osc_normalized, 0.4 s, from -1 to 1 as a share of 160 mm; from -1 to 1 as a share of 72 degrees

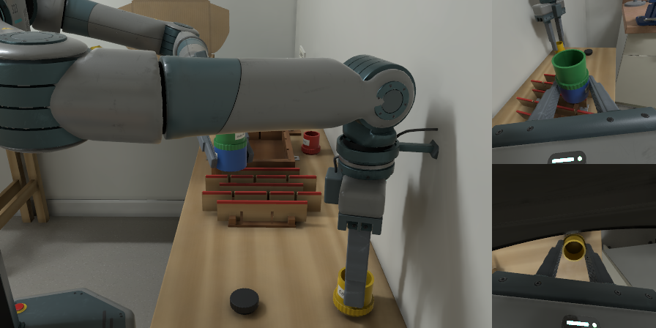R 600 -658 36, 3 -1 -100, -52 -86 0, 45. L 506 -334 92, 8 -91 -41, -100 -9 0, 58. Base. Camera 338 -1086 427, 23 88 -41, 97 -25 0

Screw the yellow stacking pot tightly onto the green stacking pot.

[-0.025, 0.090, 0.563, 0.001, 0.000, 0.123, 0.35, 0.000, 0.000, 0.000, 0.000, 0.000, 0.000, 0.18, 0.000, 0.000, 0.000]
